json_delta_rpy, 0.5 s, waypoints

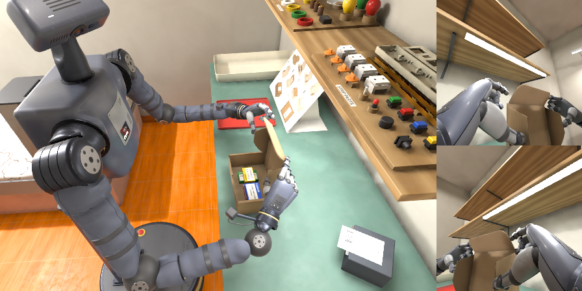R 565 -94 1053, 23 96 -17, 53 2 85, 60, tips 16 -6 124, 15 95 125, 6 43 74, -10 40 67, -21 39 60. L 568 124 1052, 25 -95 -20, -53 4 -85, 61, tips 15 7 123, 15 -95 125, 6 -44 74, -10 -40 66, -21 -39 59. Base. Camera 379 -629 1664, 2 74 -68, 100 -6 -4

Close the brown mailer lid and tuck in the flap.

{"right": {"position": {"x": -3.9, "y": 4.3, "z": -0.5}, "rotation": {"roll": -8.5, "pitch": -1.4, "yaw": 9.2}, "grip": 0.59, "thumb": {"thumb_x": -0.8, "thumb_y": 3.8, "thumb_z": -0.3}, "index": {"index_x": 0.1, "index_y": -0.5, "index_z": 0.0}, "middle": {"middle_x": 0.0, "middle_y": 0.1, "middle_z": -0.3}, "ring": {"ring_x": -0.1, "ring_y": 0.0, "ring_z": -0.1}, "little": {"little_x": 0.3, "little_y": -0.1, "little_z": 0.1}}, "left": {"position": {"x": -15.0, "y": -14.4, "z": 0.1}, "rotation": {"roll": 6.8, "pitch": -1.1, "yaw": -6.2}, "grip": 0.59, "thumb": {"thumb_x": 0.3, "thumb_y": -5.0, "thumb_z": 1.4}, "index": {"index_x": 0.1, "index_y": 0.3, "index_z": -0.2}, "middle": {"middle_x": 0.0, "middle_y": 0.0, "middle_z": 0.1}, "ring": {"ring_x": -0.1, "ring_y": -0.5, "ring_z": 0.5}, "little": {"little_x": 0.3, "little_y": 0.0, "little_z": 0.0}}, "base": {"forward": -0.2, "left": 0.0, "turn_left": 0.0}}
